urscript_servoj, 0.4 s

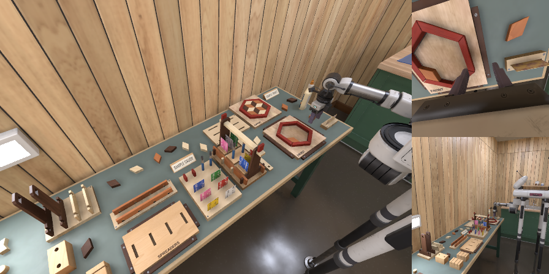R joints 96 89 -88 114 -90 92 19, 591 -282 90, 0 0 -100, 0 -100 0, 54. Torso joints 672. Base. Camera 250 637 809, 58 -38 -72, -57 -82 -4
servoj([1.6724, 1.5578, -1.5328, 1.9944, -1.5698, 1.6140, 0.3240])
rq_move(130)
set_torso([0.672])
set_base([0.000, 0.000, 0.0000])

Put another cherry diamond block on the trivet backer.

servoj([1.6723, 1.5583, -1.5322, 1.9967, -1.5696, 1.6143, 0.3264])
set_base([0.008, -0.056, 0.0022])
